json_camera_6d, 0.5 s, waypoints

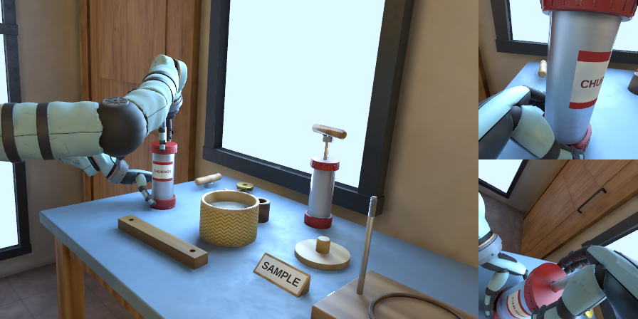R -192 -39 1027, -6 97 23, -11 -24 97, 61, tips 13 3 105, 18 76 105, 3 76 105. L -205 102 1063, 64 75 -16, -44 19 -88, 61, tips 13 -3 104, 18 -77 106, 3 -77 105. Base. Camera 387, 7 -97 -24
{"right": {"position": [-0.192, -0.039, 1.027], "rotation": [-0.992, -0.034, -0.118, -0.107, -0.237, 0.966], "gripper": 0.061, "thumb": [0.013, 0.003, 0.105], "index": [0.018, 0.076, 0.105], "middle": [0.003, 0.076, 0.105]}, "left": {"position": [-0.205, 0.102, 1.063], "rotation": [0.626, -0.637, -0.450, -0.441, 0.186, -0.878], "gripper": 0.061, "thumb": [0.013, -0.003, 0.104], "index": [0.018, -0.077, 0.106], "middle": [0.003, -0.077, 0.105]}, "base": [0.000, 0.000, 0.000]}

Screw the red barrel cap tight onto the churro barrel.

{"right": {"position": [-0.192, -0.039, 1.028], "rotation": [-0.636, -0.226, 0.738, 0.769, -0.105, 0.631], "gripper": 0.046, "thumb": [0.014, 0.026, 0.103], "index": [0.017, 0.059, 0.105], "middle": [0.003, 0.068, 0.104]}, "left": {"position": [-0.205, 0.102, 1.064], "rotation": [0.627, -0.637, -0.449, -0.440, 0.186, -0.878], "gripper": 0.046, "thumb": [0.014, -0.031, 0.101], "index": [0.017, -0.060, 0.105], "middle": [0.004, -0.069, 0.105]}, "base": [0.000, 0.000, 0.000]}
